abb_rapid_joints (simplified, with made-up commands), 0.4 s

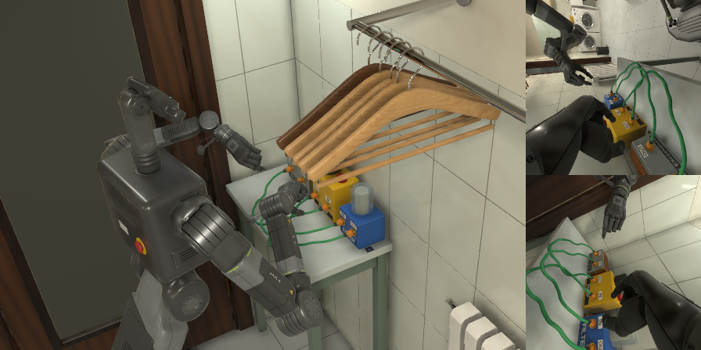R joints 24 25 -47 127 10 -63 -4, 426 -14 990, 60 0 -80, 44 84 33, 19, tips 15 23 124, 15 71 125, 6 44 74, -10 40 66, -21 39 60. L joints 27 60 -28 100 106 -57 -120, 482 267 988, 73 -24 -64, 38 92 9, 23, tips 15 -21 124, 15 -73 125, 7 -44 74, -10 -41 66, -21 -39 60. Torso joints 373. Base. Camera -486 -1259 2163, 45 70 -56, 80 -59 -10
T_ROB_R: MoveAbsJ [24.4,25.4,-47.2,127.5,9.8,-63.2,-4.0], v10, fine, tool0;
T_ROB_R: g_MoveTo 19.4;
T_ROB_R: Set_thumb [15.2,23.0,124.2];
T_ROB_R: Set_index [15.0,71.0,125.4];
T_ROB_R: Set_middle [6.4,43.7,74.1];
T_ROB_R: Set_ring [-9.6,40.3,65.7];
T_ROB_R: Set_little [-21.0,38.8,59.9];
T_ROB_L: MoveAbsJ [26.9,60.3,-27.9,100.1,105.7,-57.2,-120.3], v10, fine, tool0;
T_ROB_L: g_MoveTo 22.9;
T_ROB_L: Set_thumb [15.2,-20.6,124.1];
T_ROB_L: Set_index [15.4,-73.2,125.5];
T_ROB_L: Set_middle [6.7,-43.9,73.9];
T_ROB_L: Set_ring [-9.8,-40.6,66.1];
T_ROB_L: Set_little [-21.3,-39.2,59.8];
Set_torso [372.6];
Set_base [0.0,0.0,0.0];

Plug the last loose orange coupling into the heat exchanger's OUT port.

Stop;
